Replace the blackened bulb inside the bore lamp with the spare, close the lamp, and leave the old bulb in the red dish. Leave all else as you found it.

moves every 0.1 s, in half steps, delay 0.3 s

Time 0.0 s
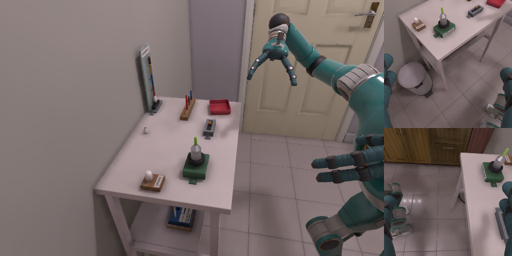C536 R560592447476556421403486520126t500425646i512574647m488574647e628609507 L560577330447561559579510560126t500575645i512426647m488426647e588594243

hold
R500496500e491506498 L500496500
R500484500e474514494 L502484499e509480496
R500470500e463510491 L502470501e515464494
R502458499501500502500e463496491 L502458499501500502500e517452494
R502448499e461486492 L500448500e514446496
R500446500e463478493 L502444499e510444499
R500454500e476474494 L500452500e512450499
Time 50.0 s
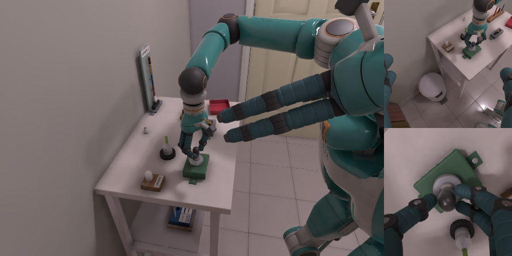C536 R493628397500600500413500452025t500477645i512519647m488519646e525556463 L521544316447561559579510560126t500575645i512426647m488426647e565558227

R500500500502620499500
R500500500502620499500t500499500e500498500
R500500500501618502500
R500500500501618502500
R500502500500618500500
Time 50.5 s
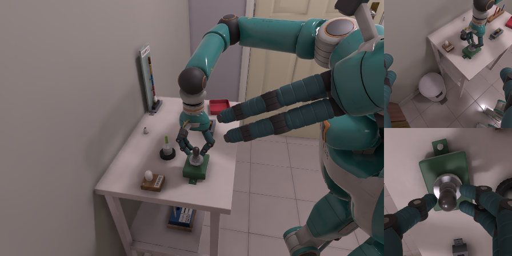C536 R493628397501600500418500558027t500477645i512522647m488521646e525557463 L521545316447561559579510560126t500575645i512426647m488426647e565558227

R500500500502618499500
R500500500502620499500e498498499
R500500500501620502500
R500500500501618502500
R500500500502618499500
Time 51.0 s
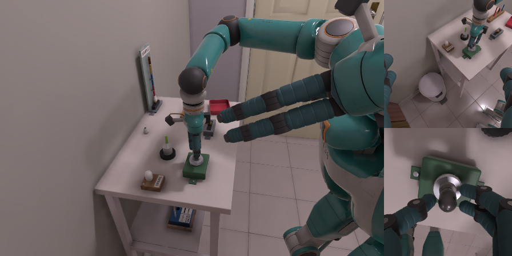C536 R493628397500600500516500599028t500477645i512522647m488521646e525557463 L521544316447561559579510560126t500575645i512426647m488426647e565558227

R500500500502620499500
R500500500500618500500e500500500
R500500500500618500500
R500500500500618500500
R499500498500620500500
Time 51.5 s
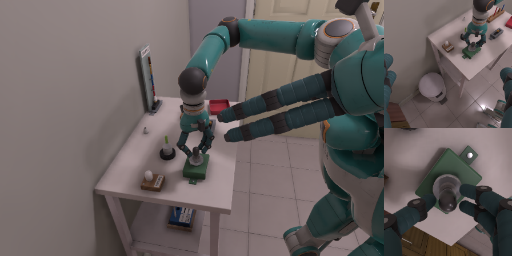C536 R493628397500600500596500528028t500477645i512522647m488521646e525559464 L521544316447561559579510560126t500575645i512426647m488426647e564558227

R500500500502620499500
R500500500502618499500e499498498
R500500500502618499500
R500498500501618502500
R500502500500610500500t500504500i500496500m500497500
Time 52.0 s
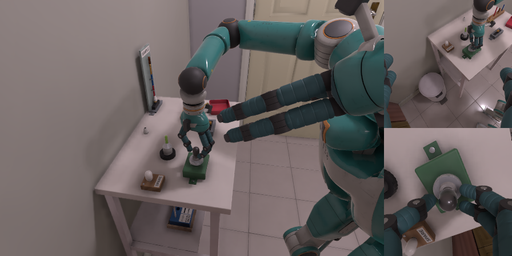C536 R493628397500600500575500433028t500477645i512522647m488521646e525560464 L521544316447561559579510560126t500575645i512426647m488426647e564558227

R500500500500568500500t500505500i500495500m500496500
R500500500500524500500t500505500i500495500
Rt500505500i500495500m500496500
Rt500499500i500495500m500496500
R500500500500498500500t500499500i500495500m500496501
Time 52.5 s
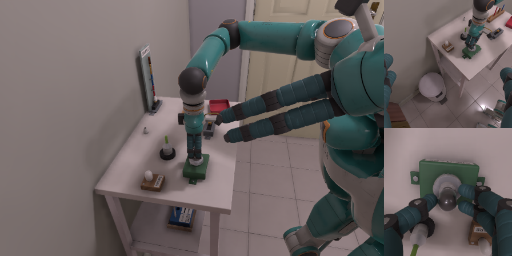C536 R493628397500600500487500401022t500480645i512519647m488519646e526561464 L521545316447561559579510560126t500575645i512426647m488426647e565558227

Ri500495500m500496501
R500500500500498500500i500499500m500495500
R500500500500490500500m500494500
R500500500500448500500t500501499i500498499m500498499
R501500502500404500500t500506498i500494498m500496498
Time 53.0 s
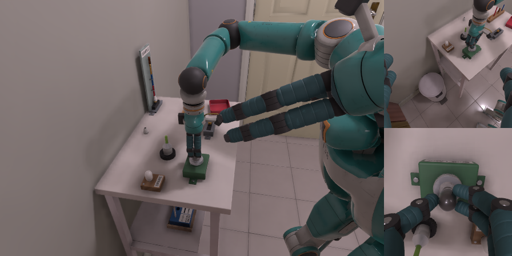C536 R493628397500600500487500401017t500480646i512514647m488514647e526561464 L521544316447561559579510560126t500575645i512426647m488426647e565558227

R501500502500386500500t500510497i500491497m500494497e498490499
R501500502500382500500t500512496i500489496m500491496
R501498502500382500500i500489496
R501498502500382500500m500491496
R501500502500380500500
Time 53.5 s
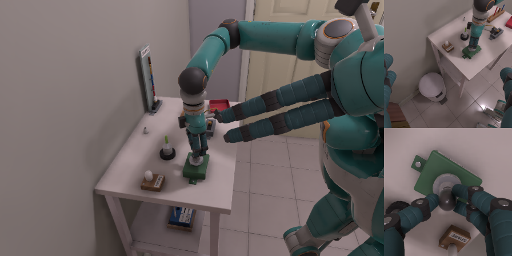C536 R493628397500600500555500417013t500482645i512513647m488512647e525559464 L521545316447561559579510560126t500575645i512426647m488426647e564558227

R500500500500380500500
R498498501500382500500e499490498
R499498502498382499500
R499500502498380501500
R498500501500380500500
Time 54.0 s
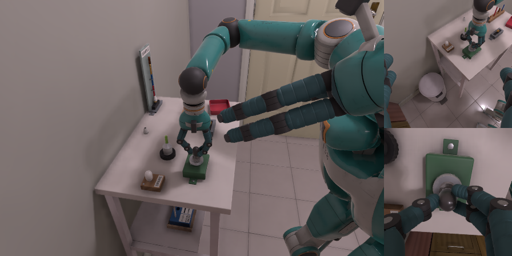C536 R493628397500600500599500514013t500482645i512512647m488511646e525558463 L521544316447561559579510560126t500575645i512426647m488426647e565558227

R498498501500382500500
R498498501498382501500
R498498501498382501500e500490500
R498498501500380500500
R498500499500380500500
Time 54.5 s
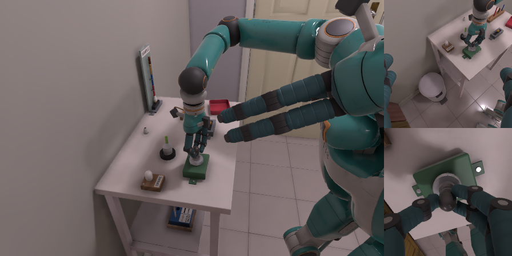C536 R493628397500600500531500595013t500482645i512512647m488511646e525558464 L521545316447561559579510560126t500575645i512426647m488426647e565558227

R498500499498380499500
R499498498498382499500
R499498498498382501500
R499498498498380501500e498492499
R499498498500380500500
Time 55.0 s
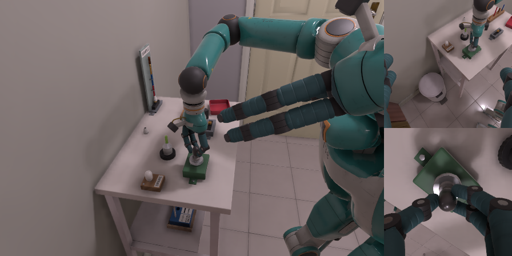C536 R493628398500600500435500576013t500482645i512512647m488511646e525557463 L521544316447561559579510560126t500575645i512426647m488426647e565558227

R499496498500382500500
R502494499499382498500
R502494499499380498500
R502494499498388501500e502490501
R502494499498432501500
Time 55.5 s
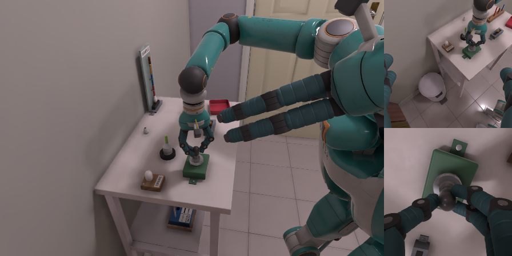C536 R493628397500600500407500464013t500482645i512512647m488511646e525556463 L521544316447561559579510560126t500575645i512426647m488426647e564558227

R502494499500476500500
hold
hold
R502500499500500500500
hold
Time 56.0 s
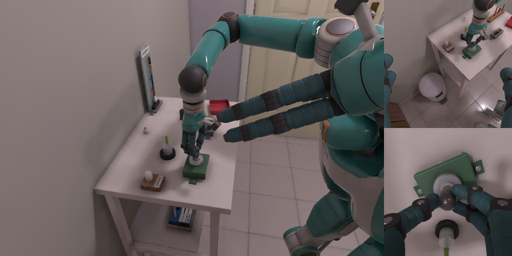C536 R493627397500600500447500415013t500482645i512513647m488511646e525555463 L521544316447561559579510560126t500575645i512426647m488426647e565558227

Ri500489495m500493497
hold
R500500500500500500500
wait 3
Rm500493498
R502496499t500505498i500495498m500497499
R502494499502502499500t500499500i500501500m500501500
R502498499t500498500i500501500m500501500
R502502499500510500500t500497500i500502500m500502500
R502502499500552500500t500496500i500503500m500503500
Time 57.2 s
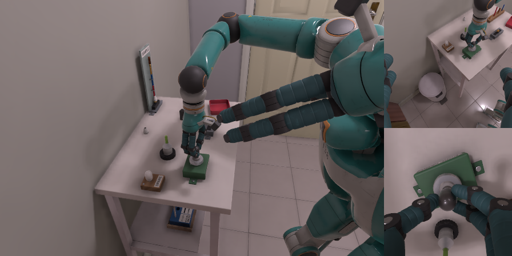C536 R493627397500600500447500415014t500481645i512513647m488512646e525555463 L521545316447561559579510560126t500575645i512426647m488426647e565558227

R500502500500594500500t500495500i500509500m500509500
R500502500500614500500t500497500i500507499m500509499
R501500502500618500500t500500501i500505500m500507500
R500500500500618500500t500501500i500502500m500503500e500496500
R500500500502620499500
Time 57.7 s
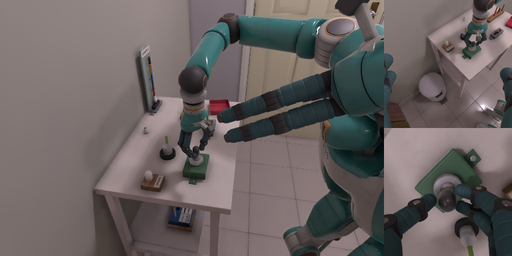C536 R493628397500600500409500460027t500476645i512520647m488519646e525556463 L521545316447561559579510560126t500575645i512426647m488426647e565558227

R500498500502620499500
R500500500500618500500
R500500500501618502500
R500500500502618501500
R500500500502618499500e499498498
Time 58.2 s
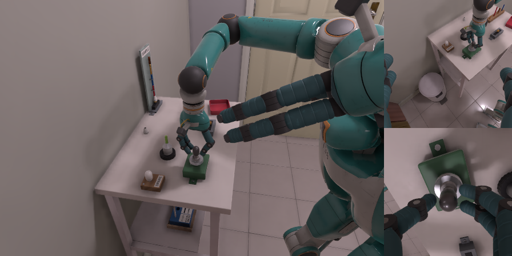C536 R493628397500600500417500556028t500477645i512522647m488522646e525556463 L521545316447561559579510560126t500575645i512426647m488426647e565558227

R500500500500620500500
R500500500500620500500
R500502500502618499500
R498500501502618501500
R500500500501618502500e500498500
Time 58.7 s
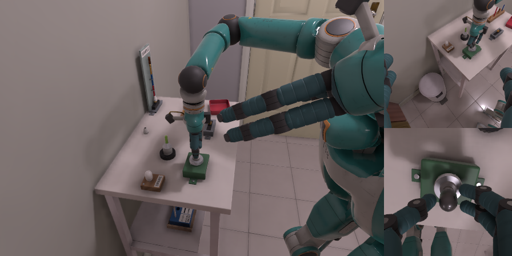C536 R493628397500600500515500599028t500477645i512522647m488522646e525557463 L521544316447561559579510560126t500575645i512426647m488426647e565557227

R500500500500618500500
R500498500500620500500
R500500500502620499500
R500500500502618499500
R499500498500618500500e500500500
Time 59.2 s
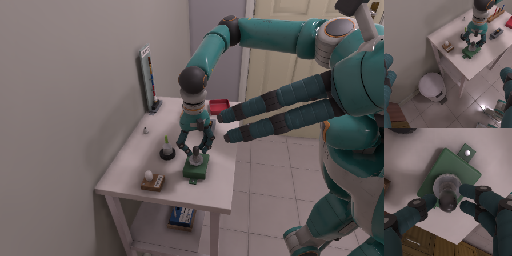C536 R493628397500600500598500519028t500477645i512522647m488522646e525558464 L521545316447561559579510560126t500575645i512426647m488426647e565558227

R500500500500618500500
R500500500502620499500
R500500500502620499500
R500500500501618502500
R500500500501610502500t500504500i500496500m500496500e501498502
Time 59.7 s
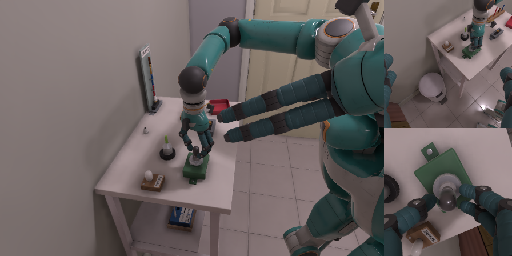C536 R493628397500600500568500427028t500477645i512522647m488522646e526559464 L521544316447561559579510560126t500575645i512426647m488426647e565558227

R500500500500568500500t500505500i500495500
Ri500495500m500496500
Rt500505500i500495500m500496500
Rt500499500i500495500m500496500
Rt500499500i500495500m500496500
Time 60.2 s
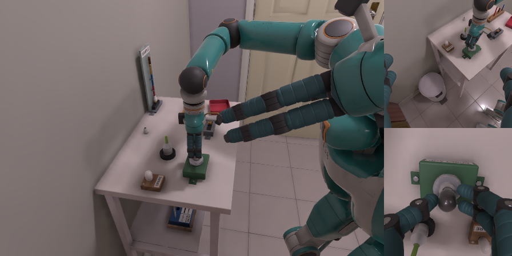C536 R493628397500600500489500401022t500480645i512518647m488519646e525560464 L521545316447561559579510560126t500575645i512426647m488426647e565558227

R500500500500498500500i500494500m500496500
Ri500494500m500496500
R500500500500490500500i500499499m500495500
R500500500500450500500i500500499m500495500
R501500502500406500500t500504499i500495498m500499499
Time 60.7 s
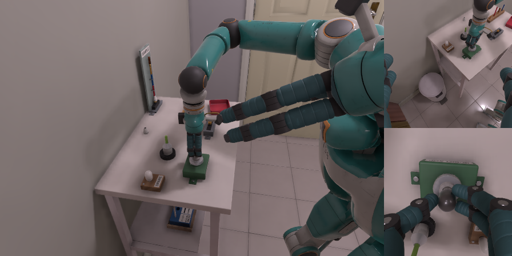C536 R493628397500600500490500400017t500480646i512513647m488514646e526560464 L521544316447561559579510560126t500575645i512426647m488426647e565558227

R501500502500386500500t500508497i500491497m500497498
R501500502500382500500t500512496i500488496m500495497
R500498500500380500500t500512496i500487496m500492497e498490499
R500498500500380500500
R498498501500380500500t500511496
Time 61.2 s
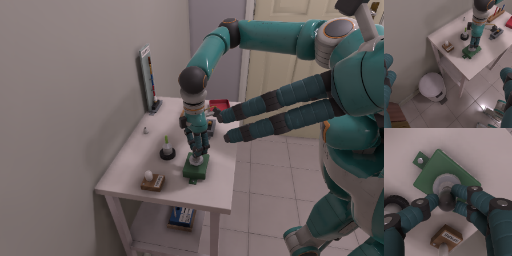C536 R493628397500600500566500425013t500481645i512512647m488512646e526560464 L521545316447561559579510560126t500575645i512426647m488426647e565558227

R498498501498382501500i500488495
R498500501498382501500
R500500500500380500500
R499498498500380500500e497492495
R499498498498382499500
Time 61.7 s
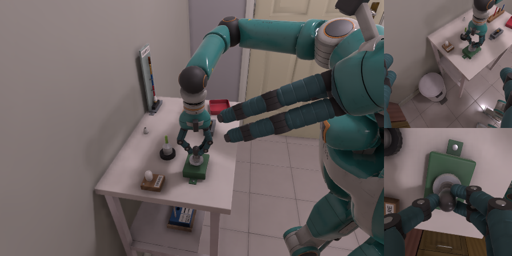C536 R493628397500600500596500527013t500482645i512511647m488512646e525558464 L521544316447561559579510560126t500575645i512426647m488426647e565558227

R499500498498382499500
R499500498498380501500
R499498498498380501500
R499498498498382501500e499492498
R499500498500380500500
